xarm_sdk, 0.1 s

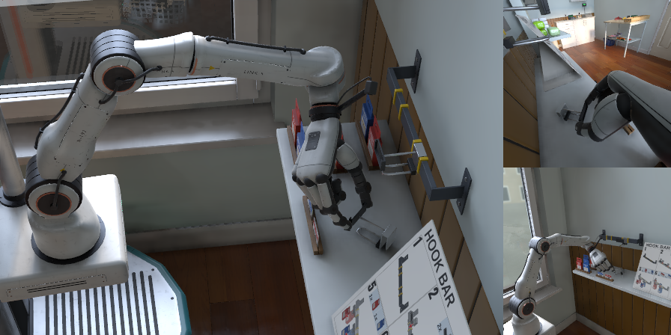R 662 -241 872, 42 -48 -77, -75 -66 0, 32, tips 22 29 176, 22 103 178, 9 62 103, -14 58 92, -30 56 83. Base. Camera 275 -1226 2085, 12 68 -72, 98 -19 -1
arm.set_servo_cartesian([661.6, -241.0, 871.6, 179.9, -39.9, -48.8])
arm.set_gripper_position(197)
arm.move_thumb(21.7, 29.4, 176.4)
arm.move_index(22.1, 102.7, 177.8)
arm.move_middle(8.7, 61.9, 103.4)
arm.move_ring(-13.9, 57.6, 92.0)
arm.move_little(-30.1, 55.6, 83.0)
base.move(0.0, 0.0, 0.0)

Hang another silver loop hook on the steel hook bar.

arm.set_servo_cartesian([661.8, -241.4, 870.9, 179.8, -39.9, -48.8])
arm.set_gripper_position(97)
arm.move_thumb(24.7, 64.0, 167.5)
arm.move_index(25.8, 69.5, 168.1)
arm.move_middle(8.7, 61.9, 98.6)
arm.move_ring(-13.9, 57.6, 88.0)
arm.move_little(-29.2, 56.5, 79.1)
base.move(0.2, 0.1, 0.0)
